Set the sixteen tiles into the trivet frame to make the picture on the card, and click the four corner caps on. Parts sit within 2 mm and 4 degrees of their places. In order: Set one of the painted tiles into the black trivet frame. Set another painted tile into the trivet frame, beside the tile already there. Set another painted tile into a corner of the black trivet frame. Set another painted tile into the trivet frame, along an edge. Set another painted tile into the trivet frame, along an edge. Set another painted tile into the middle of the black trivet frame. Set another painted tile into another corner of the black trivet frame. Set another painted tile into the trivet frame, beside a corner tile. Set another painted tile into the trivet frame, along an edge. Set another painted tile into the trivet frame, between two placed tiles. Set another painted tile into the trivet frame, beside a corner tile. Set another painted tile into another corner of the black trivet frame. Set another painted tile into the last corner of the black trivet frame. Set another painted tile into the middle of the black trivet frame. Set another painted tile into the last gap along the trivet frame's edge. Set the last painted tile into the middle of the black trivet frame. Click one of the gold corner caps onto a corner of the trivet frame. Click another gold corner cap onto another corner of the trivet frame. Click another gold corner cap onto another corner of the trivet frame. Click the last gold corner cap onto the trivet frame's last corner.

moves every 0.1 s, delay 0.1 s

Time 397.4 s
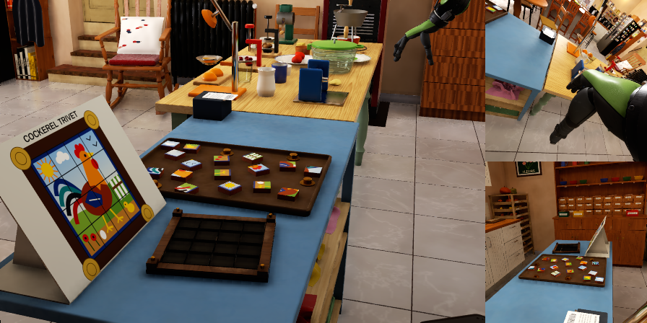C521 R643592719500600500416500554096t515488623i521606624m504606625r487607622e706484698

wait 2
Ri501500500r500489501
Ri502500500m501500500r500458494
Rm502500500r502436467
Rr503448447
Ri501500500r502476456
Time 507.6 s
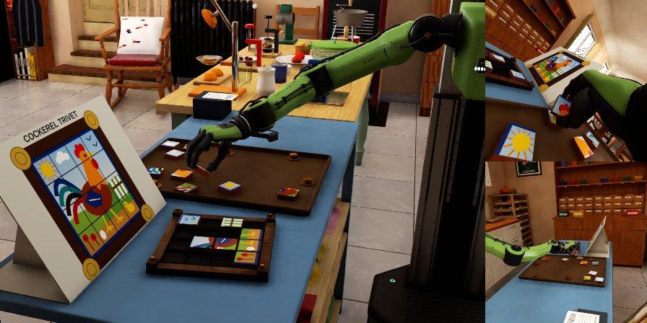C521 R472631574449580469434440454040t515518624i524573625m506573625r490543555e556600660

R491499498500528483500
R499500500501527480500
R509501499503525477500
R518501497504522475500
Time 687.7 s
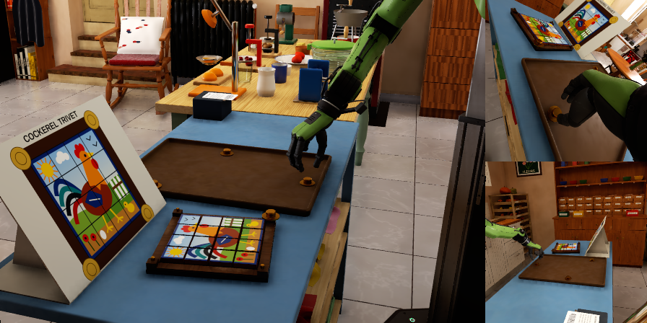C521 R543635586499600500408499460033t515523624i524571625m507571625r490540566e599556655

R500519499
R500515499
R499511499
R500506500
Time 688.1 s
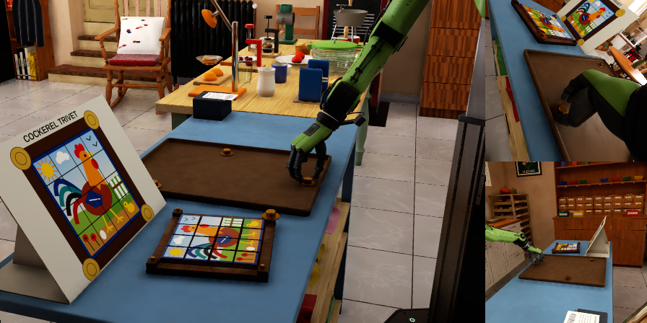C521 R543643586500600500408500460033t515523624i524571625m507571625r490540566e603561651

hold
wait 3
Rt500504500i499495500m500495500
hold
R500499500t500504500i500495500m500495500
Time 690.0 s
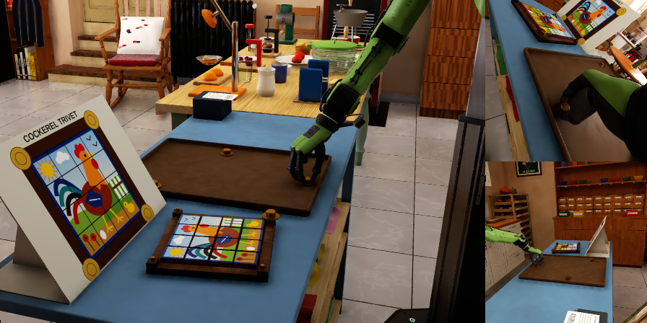C521 R543644586500600500408501460016t515531623i524561625m506563624r490540563e604562650

R500469500500500501500t501506498r500500497
R497465494499500502500t501507499
R490478484498501503500t501508498i499495498m500497499r500501497
R481491472498502503500t501509498i499494498
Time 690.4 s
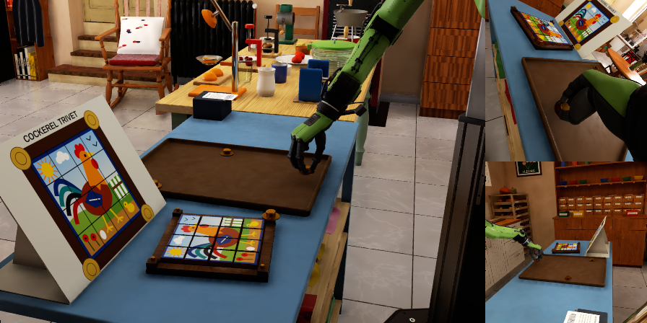C521 R542634586499600500408499460016t515531624i523561625m506563625r490540559e599557655

R475494461498502504500t501510497i499493498m500496498
R471495455499502503500r500501499
R470495454499502502500
R469497454499502501500m500496499r500501499
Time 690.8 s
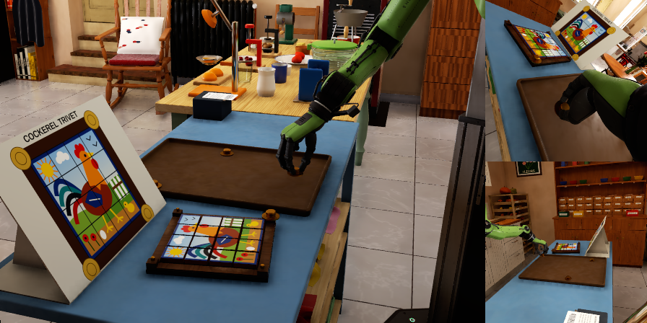C521 R532631571494600497407493463015t515532624i524560625m506562624r490541557e598567642

R468498454
R469499454501501499500
R470501454502500498500
R473502457502500497500
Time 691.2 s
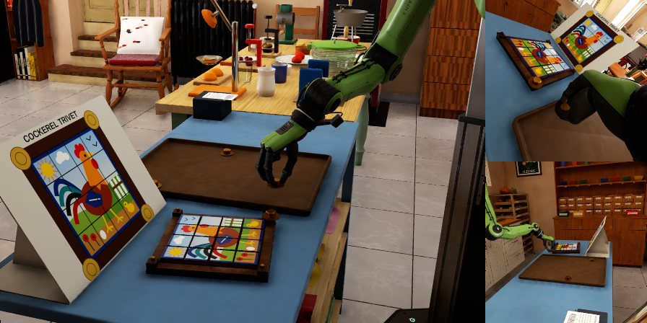C521 R519631551494600498407493465015t515532624i524560625m506562624r490542556e592576618

R480503464502499496500
R489502476502499497500
R496500489
hold
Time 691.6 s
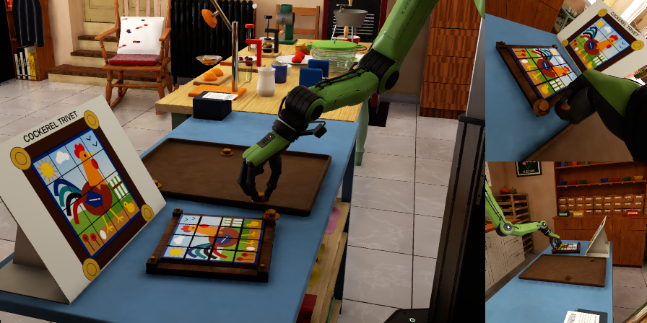C521 R510632536499600501407500464015t515532624i524560625m506562624r490542556e585576598

hold
hold
hold
hold
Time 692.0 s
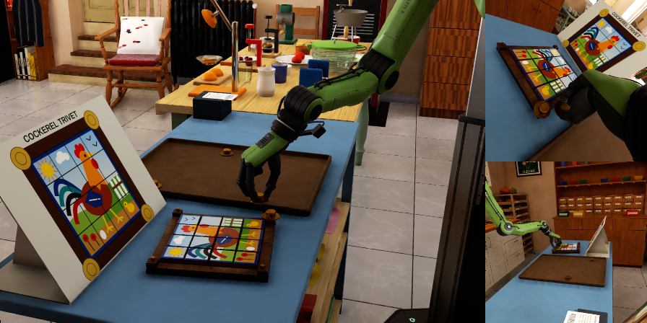C521 R510632536499600501407500464015t515532624i524560625m506562624r490542556e584576597

R499500500
hold
hold
R500500500t502509498m500495498r500501499
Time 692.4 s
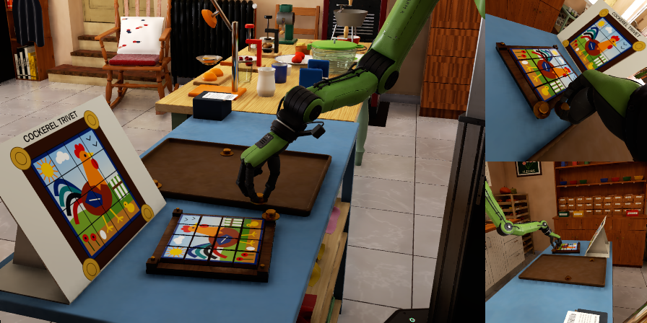C521 R510632536499600501407500464015t515532624i524560625m506562624r490542556e584576597

hold
B501500501
B508500510
B522501528
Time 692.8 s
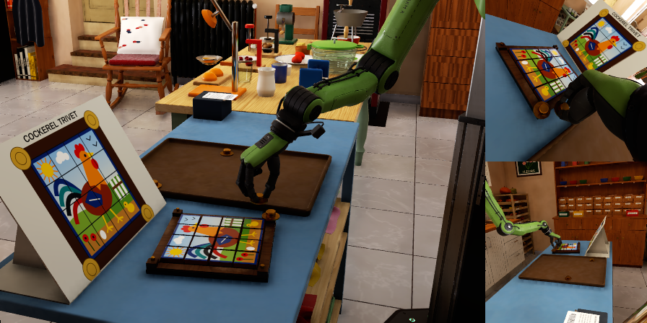C521 R510632535499600501407500464015t515531624i524560625m506562624r490543555e584576597

R499501497 B536502548
B546503561
R498502494t501507499i500496499m500498499 B548503563
B544503557
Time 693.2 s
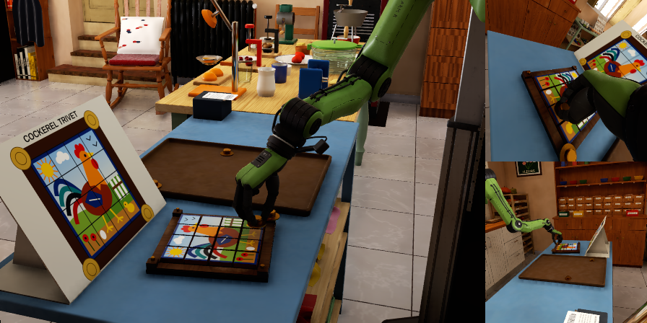C521 R508632508499600500412499453015t515531624i524560625m506562624r490543555e575576578

Rt501507498 B535502545
Ri499496499 B520501526
R502498504t501508497i498495498m500496498
R501498505t502509498
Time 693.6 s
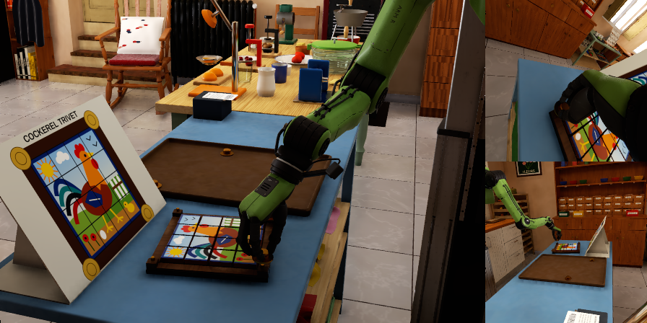C521 R510632474499600501419500442015t515531624i524560626m506562624r490543555e567576554

hold
hold
R500501497
hold
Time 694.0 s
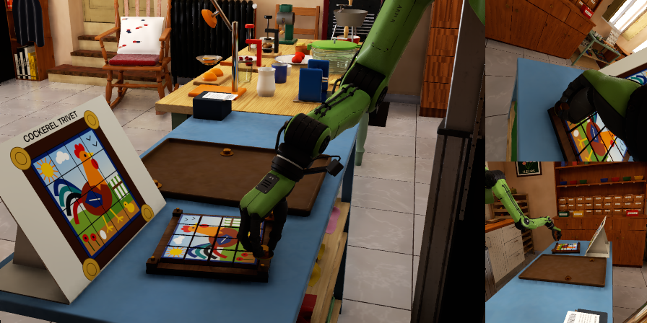C521 R510632477499600500419500442015t516531624i523560625m506562624r490543555e567576555

hold
hold
hold
Rt500509497
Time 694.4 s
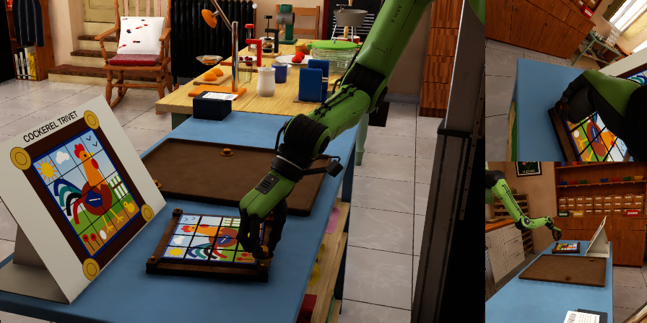C521 R510632477499600500419500442015t516531624i523560625m506562624r490543555e567576555

hold
R500503499499501499500
R499505499499502499500t500506498i500496499m500497499
R499508499499502499500
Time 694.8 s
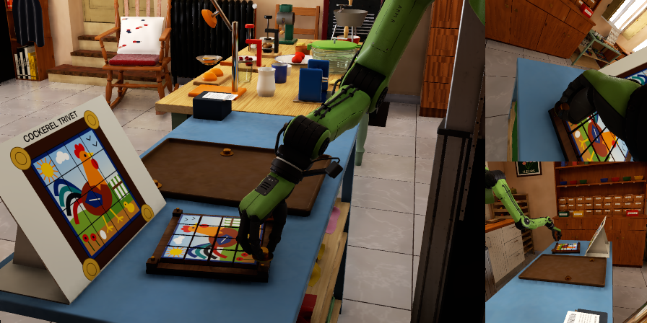C521 R510633476500600500418500443015t515531624i523560625m506562624r490543555e567576554

R500509499
R501509500500500499500
R500507500
R500506501
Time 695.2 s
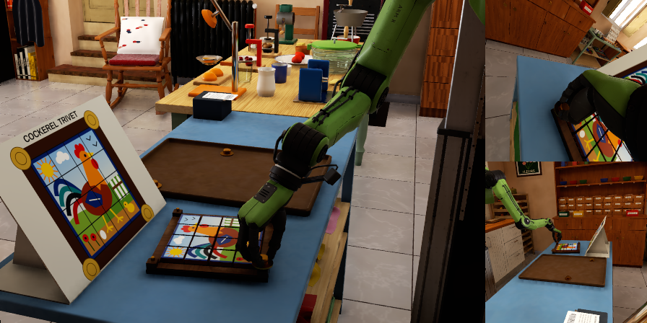C521 R510637476501600499417501444015t515531624i524560625m506562624r490543555e567576553

R500504500
hold
hold
hold
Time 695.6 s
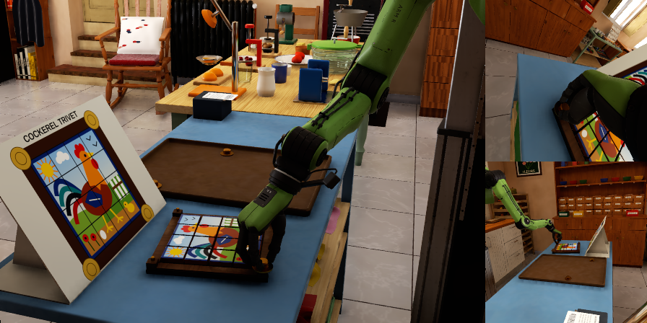C521 R510638476501600499417501444015t515531624i524560625m506562624r490543555e567576552

R500503501
R500507501500499500500
R500508500
R501509501t501509498
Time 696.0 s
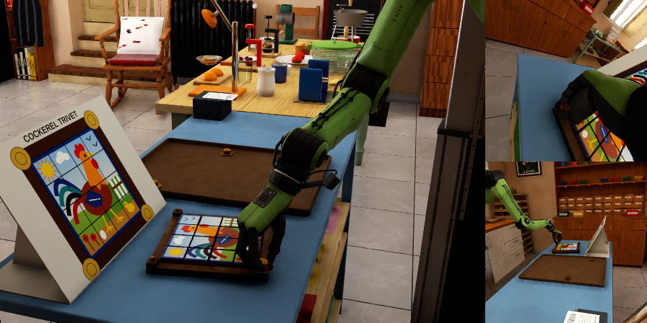C521 R510639476501600499418500443015t515530624i524559625m506561624r490543555e567576552

R500509501t502510498m500497499
R500508501t502511498i499496499m500496499
R500505502
R500501502
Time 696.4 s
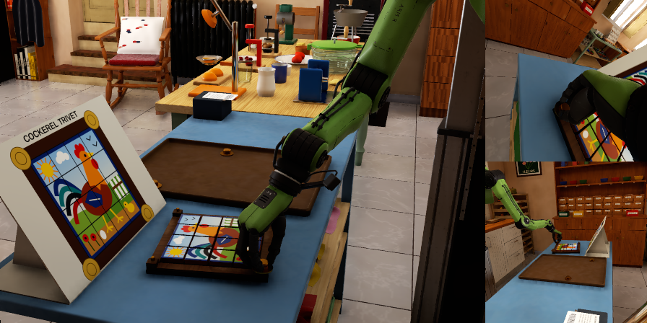C521 R510639476501600499418500443015t515531624i524559625m506561624r490543555e567576552

R500499501
R500498501500501500500
R500497501
Rt501506498i499496499m500497498
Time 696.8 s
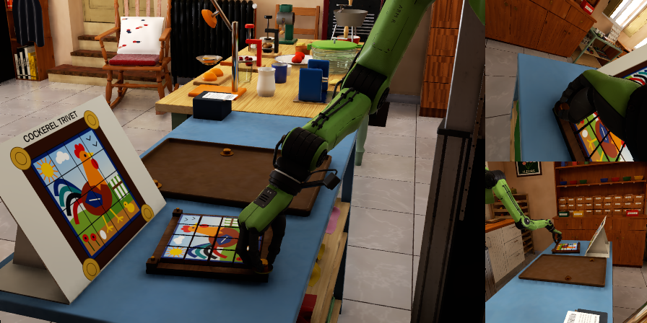C521 R510638476501600499417501443014t515532624i524560625m506562624r490543555e568576553

Rt501507498m499496498
Rt501508497i499495498
R500499500t501507498
Rt500502500i500499500m501499500
R500500500t500499500i500501500m501501500
Rt500498500i500503500m501503500
Rt500497500i500504500m500504500
R501498500t500496500i500505500m500505500
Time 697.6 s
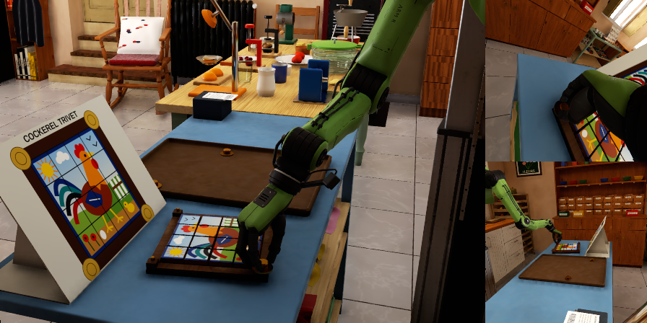C521 R510638476501600499417500444018t516529624i524562626m506563624r490543555e567576553

R501495500t500494500i500508500m500506501r500498504
R500485500r500497506
R499476503501501501500r500497507
R493481514500503503500r500499506
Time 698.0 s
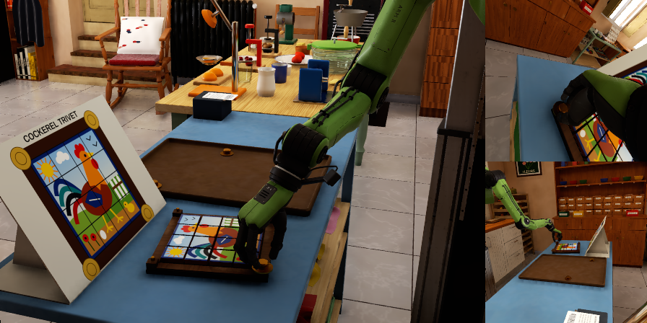C521 R510635476501600499417500444031t515524624i524570625m507569625r490541559e567576553

R487494529498505504500m500501500r500500505
R480500545498506505500
R477499556497507506500
R478498562497506506500
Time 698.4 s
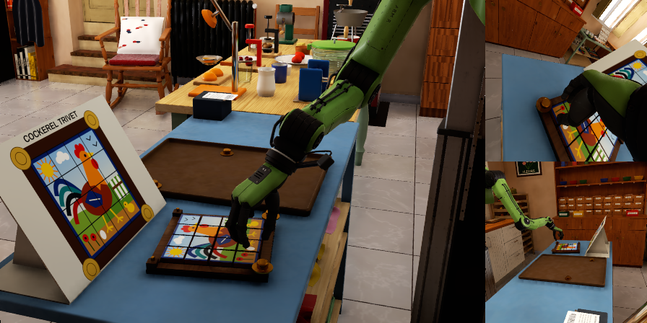C521 R505631487495600498414495449033t515523624i524571625m507571625r490540565e564575565

R482498563498505505500
R485498563499504504500
R487498563500503503500
R489499563502502501500
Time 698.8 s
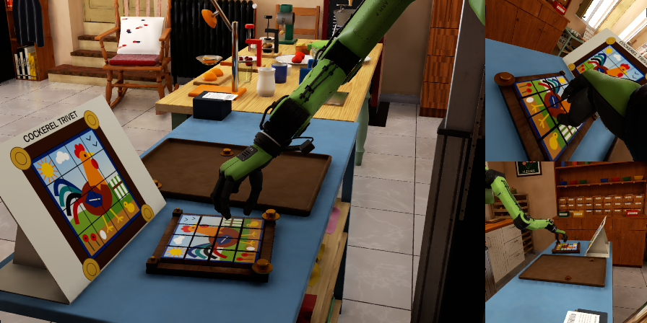C521 R496630514487599495411486456033t515523624i524571625m507571625r490540566e558566590

R489500563503502500500
R488502563504503499500
R488502563504504498500
R486503563504506497500
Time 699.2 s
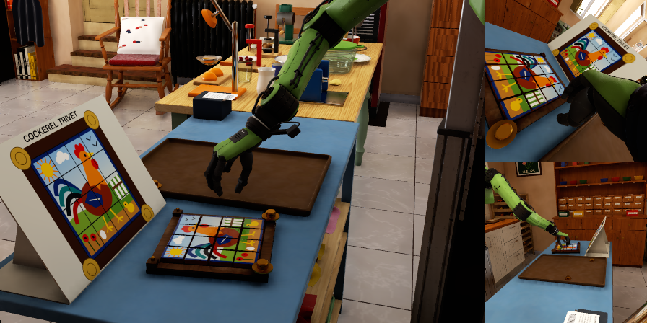C521 R491630541487599499410487459033t515523624i524571625m507571625r490540566e550548609

R485503562504507497500
R485503562504509497500
R485503563503510497500
R486503564502512497500
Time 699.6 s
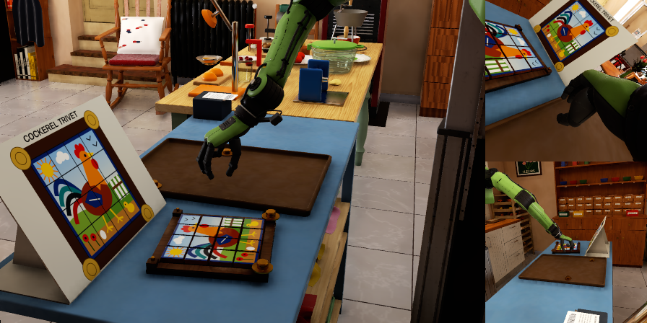C521 R486631564491599505406493466033t515523624i524571625m507571625r490540566e543532615

R489503564502513497500
R493503564501514497500
R496503565500516498500
R500503565499517498500
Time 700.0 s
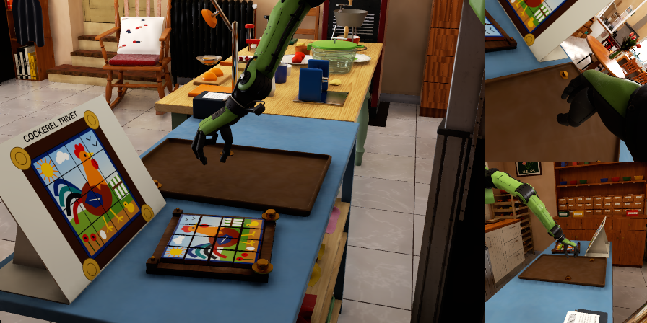C521 R481633595498600508401499485033t515523624i524571625m507571625r490540566e542524617

R505502565498517498500
R510501565498517498500
R514500563498518498500
R514499553498515499500
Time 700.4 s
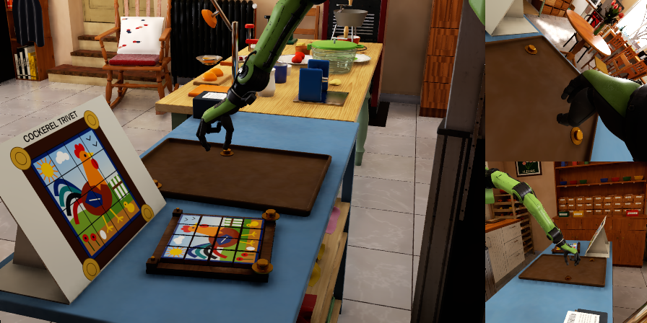C521 R482633619502600506400502507033t515523624i524571625m507571625r490540566e545524621

R512499540498512499500
R507499522499507500500
R503499508
hold
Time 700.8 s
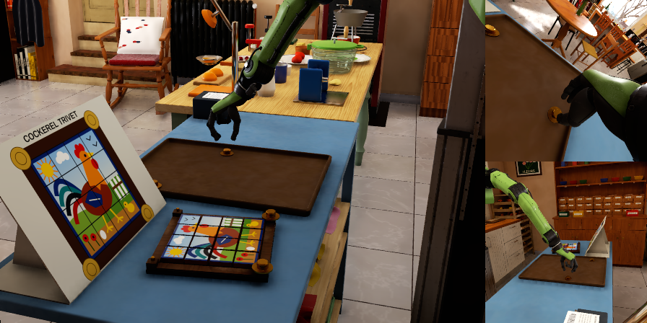C521 R488633640505600501404504528033t515523624i524571625m507571625r490540566e549524625

hold
hold
hold
R501508500500501502500
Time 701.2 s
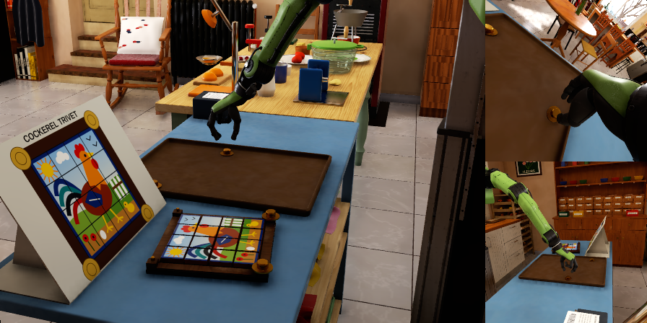C521 R488633640505600501404504528033t515523624i524571625m507571625r490540566e549524625

R502516500499502503500
R502520500499501503500
R501520500499499502500
R501516500
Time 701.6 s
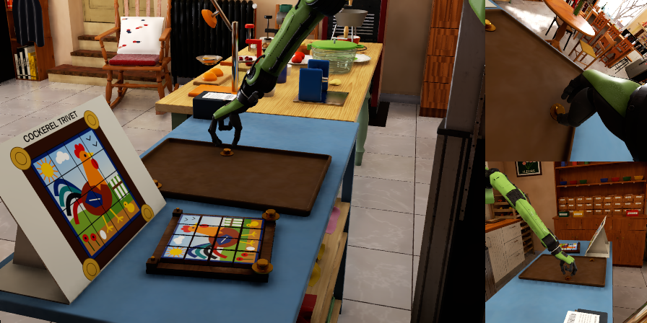C521 R488640640501600500404501529033t515523624i524571625m507571625r490540566e553531624

R500512500500499501500
R499506500
hold
hold
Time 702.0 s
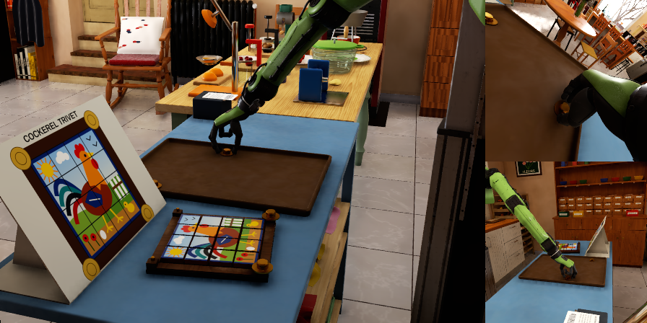C521 R488644640500600500404500528033t515523624i524571625m507571625r490540566e556539621

hold
Rt500505500i500494500m500496500
hold
R500499500i500494500m500495500
Rt500504500i500494500m500495500
Rt499504500i500494500m500495500
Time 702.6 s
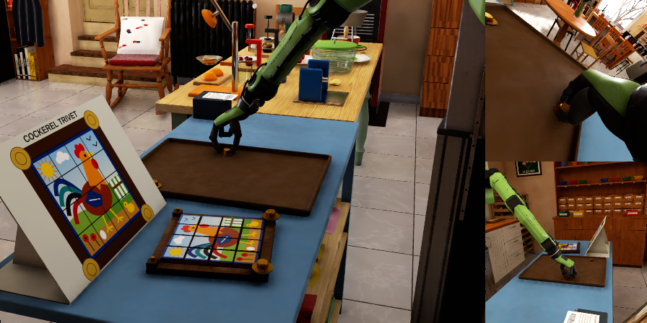C521 R488644640500600500404500528024t516527624i524565626m507567625r490540566e556539621

Ri500494500m500495500
Rt500499500i499499499m500495500
Rm500495500
Rt500502499i499498499m499500500
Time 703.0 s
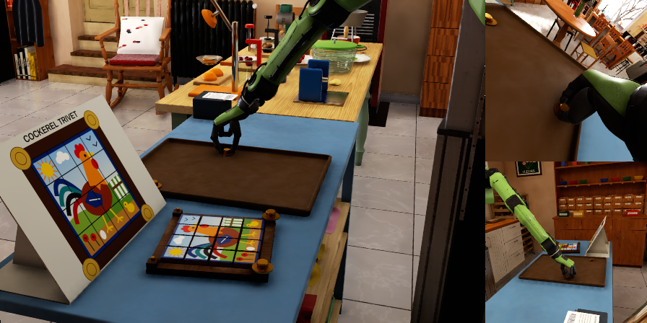C521 R488644640500600500404500528019t515528625i524562626m507561625r490540566e556539621

Rt500508498i500495499m500499499
Rt500510498i500494499m500499499r500500497
Rt500507499
Rt501507499m500497499r500500497
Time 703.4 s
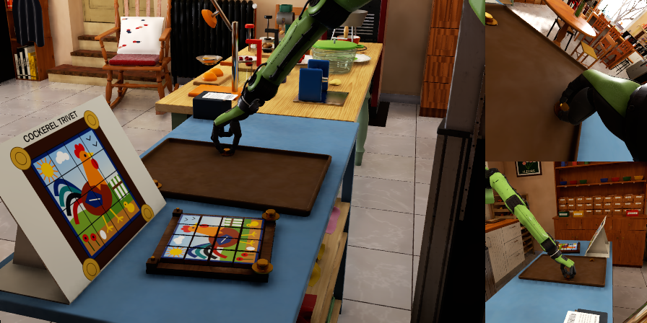C521 R488644640500600500404500528016t515529624i524559625m506561625r490540565e556539621

Rt501508498m500496498r500500497
R500488500501500499500t501509498i499495499
R499468500501501497500r500500497
R495466492502500497500t501510498r500501497
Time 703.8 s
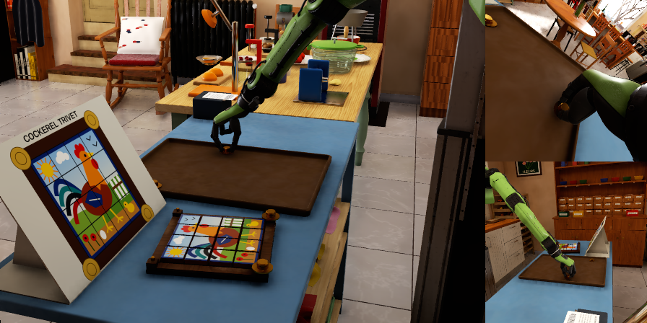C521 R488640640501600501404501528015t515530624i524559625m507561625r490540561e555537623

R490481479503497500500t501510497m499496498
R482494464503494504500t501512497i498494498m499495498r500501498
R475497452504492506500i498493498r500501498
R473496445504492507500
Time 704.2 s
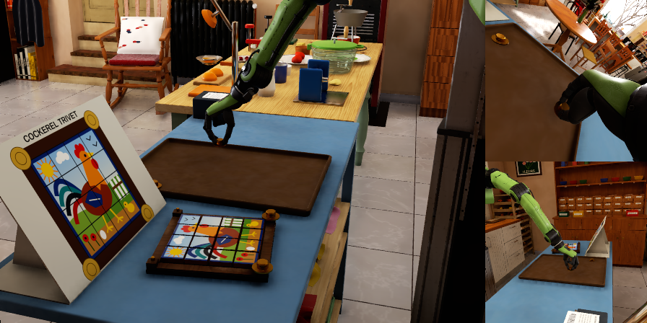C521 R482633629499600505403498523014t515530624i524559626m506561625r490541558e547524623

R476496442504493508500r500501498
R480496441502495508500
R483496439501497507500
R485497438499499506500t501510498i499494498r500501500
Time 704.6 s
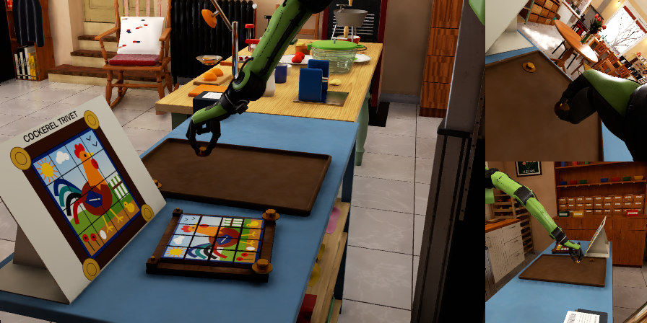C521 R473632608489599509402488515014t515530624i524559626m506561625r490542556e544529618

R487498438498501505500t500508498i499495498m500497499
R488498438497503504500
R488498438497505503500
R488499438497507501500t501509497
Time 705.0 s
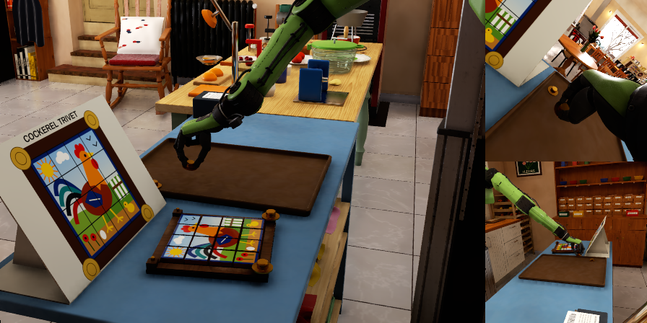C521 R466631579481598507404480517015t514530625i524559625m506561625r490543556e545541610

R489500437496508499500
R492500437496509496500t501510497m500496498
R495501438497509493500t501509498m500496499
R499501443498507491500
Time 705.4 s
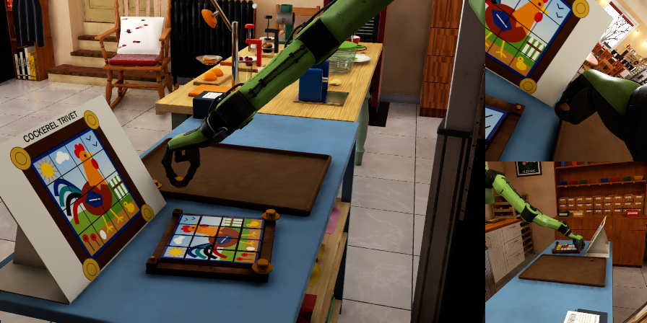C521 R462631553485599505406485530015t515530624i524559625m506561625r490543556e545556590

R502501452499504491500i499494498
R504500468499502494500t501511497m500495498
R503499486499501497500
R501499498
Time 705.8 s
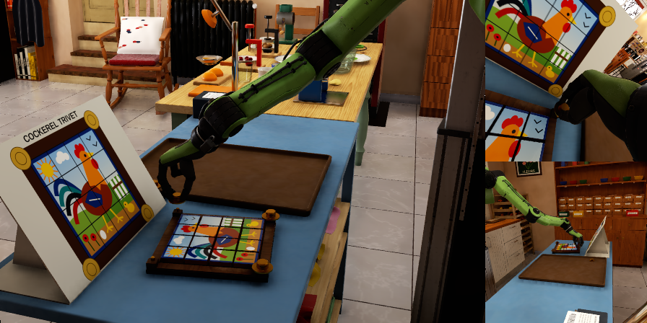C521 R463632535496600504407495535015t515530624i524559625m506561625r490543556e543561570

R500500500
hold
hold
R500503500499502500500
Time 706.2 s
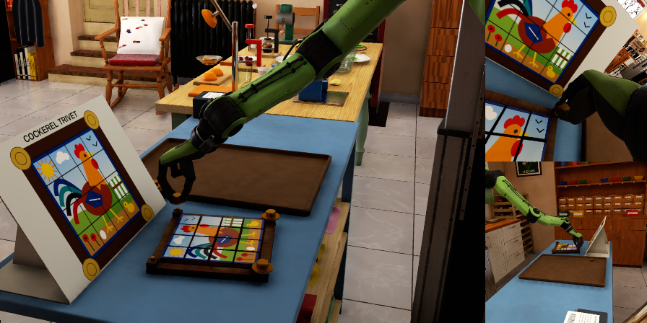C521 R463632535497600503407496536014t515530624i524559625m506561625r490543556e543561569

R500506501498503500500
R500508500497502500500
R500509500
R500509500499500499500
